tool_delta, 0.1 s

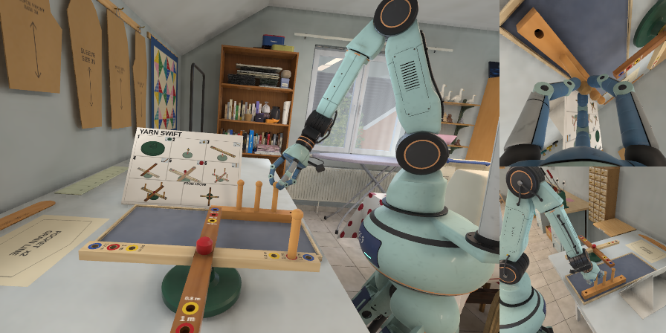R 114 226 766, -49 82 -28, -72 -57 -39, 16, tips 0 -12 145, 15 8 146, -17 9 146. Base. Camera 1212, 2 22 98, 100 -8 0

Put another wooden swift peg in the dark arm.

R500504494500500500485t500511494i483491490m517491490 B500500500
